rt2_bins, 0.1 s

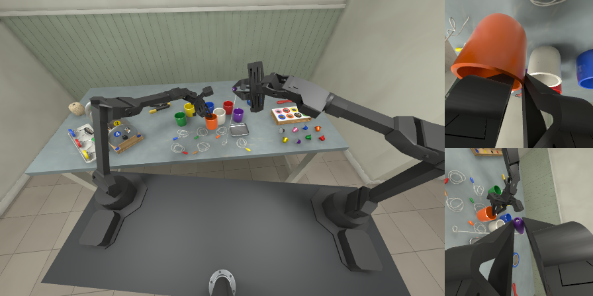R 372 -10 389, 61 67 -42, 42 18 89, 13. L 527 119 123, 17 -59 -79, 93 35 -6, 8. Camera -133 5 698, 60 4 -80, 7 -100 0

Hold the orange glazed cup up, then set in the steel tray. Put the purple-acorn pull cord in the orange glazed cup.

0 128 124 147 142 128 127 245 123 121 128 128 130 124 255
